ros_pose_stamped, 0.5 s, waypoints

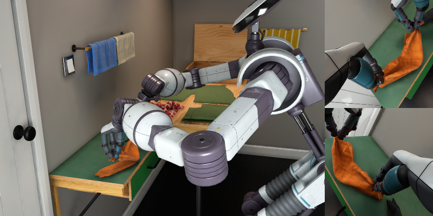R 682 68 870, 0 -1 -100, 88 47 -1, 0, tips 21 49 154, 30 65 156, 5 60 154. L 670 288 870, 0 0 -100, -89 45 0, 0, tips 21 -46 154, 29 -64 155, 6 -61 154. Base. Camera 110 1500 1491, 27 -91 -31, -96 -27 -2
right_pose: {position: {x: 0.6818, y: 0.0682, z: 0.8701}, orientation: {x: 0.516, y: 0.856, z: -0.005, w: 0.001}}
right_gripper: {position: 0.0000}
right_thumb: {thumb_x: 0.0212, thumb_y: 0.0490, thumb_z: 0.1540}
right_index: {index_x: 0.0304, index_y: 0.0645, index_z: 0.1555}
right_middle: {middle_x: 0.0046, middle_y: 0.0604, middle_z: 0.1540}
left_pose: {position: {x: 0.6704, y: 0.2877, z: 0.8701}, orientation: {x: -0.522, y: 0.853, z: -0.001, w: 0.002}}
left_gripper: {position: 0.0000}
left_thumb: {thumb_x: 0.0209, thumb_y: -0.0459, thumb_z: 0.1538}
left_index: {index_x: 0.0293, index_y: -0.0640, index_z: 0.1553}
left_middle: {middle_x: 0.0063, middle_y: -0.0610, middle_z: 0.1538}
base: {forward: 0.0000, left: 0.0000, turn_left: 0.000}

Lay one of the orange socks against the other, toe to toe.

right_pose: {position: {x: 0.7028, y: 0.0647, z: 0.8380}, orientation: {x: 0.517, y: 0.856, z: -0.004, w: 0.001}}
right_thumb: {thumb_x: 0.0256, thumb_y: 0.0871, thumb_z: 0.1365}
right_index: {index_x: 0.0281, index_y: 0.0374, index_z: 0.1427}
right_middle: {middle_x: 0.0067, middle_y: 0.0498, middle_z: 0.1482}
left_pose: {position: {x: 0.6922, y: 0.2904, z: 0.8385}, orientation: {x: -0.522, y: 0.853, z: -0.001, w: 0.003}}
left_thumb: {thumb_x: 0.0258, thumb_y: -0.0836, thumb_z: 0.1369}
left_index: {index_x: 0.0285, index_y: -0.0366, index_z: 0.1425}
left_middle: {middle_x: 0.0069, middle_y: -0.0509, middle_z: 0.1484}
base: {forward: 0.0001, left: 0.0000, turn_left: 0.000}
